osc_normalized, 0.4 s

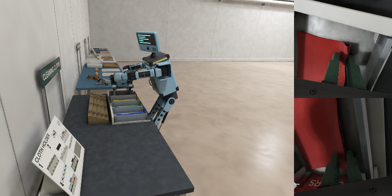R 360 3 22, 0 30 -95, 0 -95 -30, 14. L 552 4 21, 0 29 -96, 0 -96 -29, 14. Base. Camera 709 2076 743, -25 -91 -34, -97 25 4

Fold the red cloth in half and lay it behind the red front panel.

[-0.004, -0.016, 0.025, -0.033, -0.003, 0.000, 0.74, 0.000, -0.015, 0.025, -0.022, 0.006, 0.001, 0.74, 0.000, 0.000, 0.000]
